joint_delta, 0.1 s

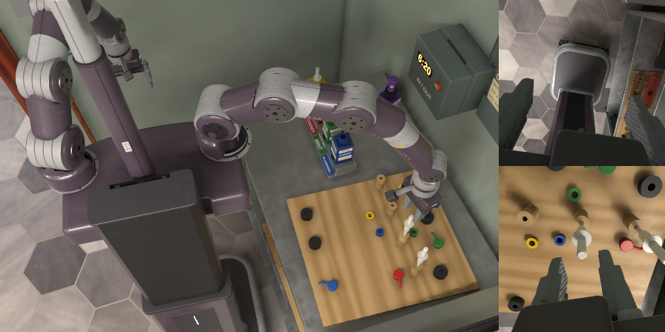R joints 111 60 23 59 0 38 -38, -116 -652 211, 0 0 -100, -96 -29 0, 34. L joints -22 29 20 103 0 28 22, 410 47 336, 0 0 -100, 0 -100 0, 94. Torso joints 939. Base. Camera -714 -186 1511, 54 -4 -84, -19 -98 -8

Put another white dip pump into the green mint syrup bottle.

R500504500498500498500500 B500500500
